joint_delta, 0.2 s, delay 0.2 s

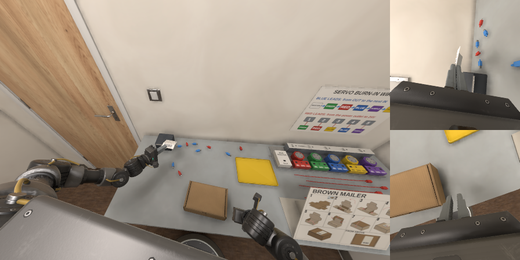R joints -4 24 -43 130 -16 -96 64, 322 -152 947, 37 0 -93, 0 -100 0, 12. L joints 30 55 -88 91 41 -3 -30, 554 330 987, 90 -38 -20, -19 7 -98, 0. Torso joints 943. Base. Camera 127 21 1641, 68 18 -71, 26 -97 0

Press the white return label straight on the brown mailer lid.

R500501500500499501501500 L416435476594610469348501 B500500500
